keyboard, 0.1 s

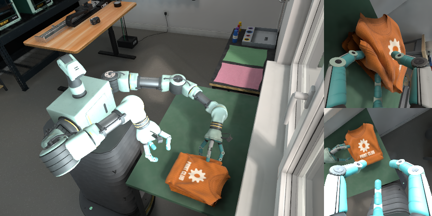R -80 786 590, 31 94 -12, -94 28 -18, 60, tips 0 -38 146, 33 19 146, -33 19 147. L 146 1008 692, -30 57 -76, -21 -82 -54, 70, tips 0 43 147, 38 -22 146, -37 -22 146. Base. Camera 1094, -6 68 73, 100 9 0

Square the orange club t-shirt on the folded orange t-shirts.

L> a1 s1 middle -1 1 1
